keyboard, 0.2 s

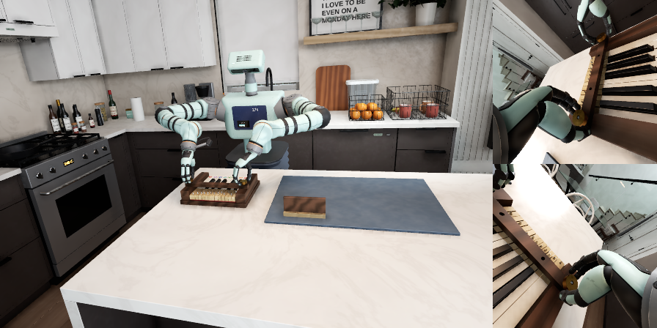R -264 452 1184, -1 100 1, -23 0 -97, 33, tips 13 17 105, 20 63 106, 4 62 106. L -45 453 1123, 0 100 1, 81 -1 58, 32, tips 14 -17 105, 20 -62 105, 5 -62 106. Base. Camera 1450, -3 33 95, 100 8 0

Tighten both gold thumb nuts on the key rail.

R> a1 q21 z5 thumb -1 -1 0 middle 1 -1 1 L> a1 q20 z5 index 0 1 0
